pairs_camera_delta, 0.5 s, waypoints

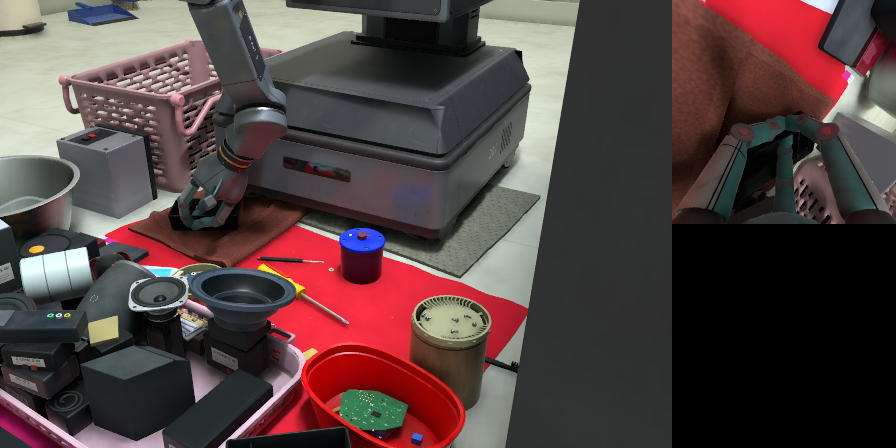R -254 -5 1147, -53 67 52, -68 -70 22, 0, tips 0 -4 146, 6 4 146, -8 6 147. Camera 562, 0 -88 -47

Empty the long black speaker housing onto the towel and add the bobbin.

position x=+0 y=+0 z=+0 grip=+10 thumb thumb_x=+0 thumb_y=-9 thumb_z=+1 index index_x=+7 index_y=+4 index_z=+1 middle middle_x=-7 middle_y=+4 middle_z=+0
